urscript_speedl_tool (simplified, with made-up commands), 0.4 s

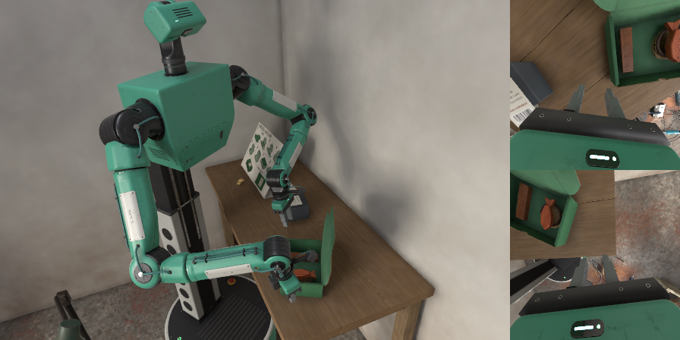R 30 838 688, 13 98 17, 41 10 -91, 28. L 59 893 1106, 17 98 -6, -48 2 -88, 40. Base. Camera 1016, -5 50 87, 100 9 0

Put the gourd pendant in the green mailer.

right: speedl(in_tool([0.000, 0.000, 0.000, 0.00, 0.00, 0.00]), a=5)
right: rq_move(189)
left: speedl(in_tool([-0.186, -0.134, -0.025, -0.06, -0.05, 0.63]), a=5)
left: rq_move(162)
set_base([0.000, 0.000, 0.000])
